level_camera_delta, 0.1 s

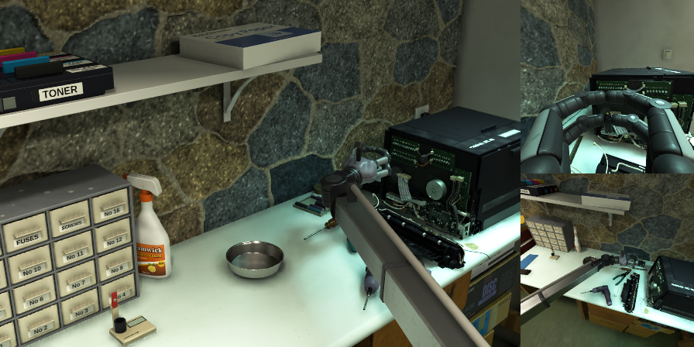R 335 627 1688, 58 -10 81, 82 1 -58, 0, tips 18 -8 130, 18 5 130, -18 12 131, -18 -12 130. Camera 860, 0 38 93, 100 -1 0

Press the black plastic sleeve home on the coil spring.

R500524500502500499500t500501499i500498498m500496498r500504498
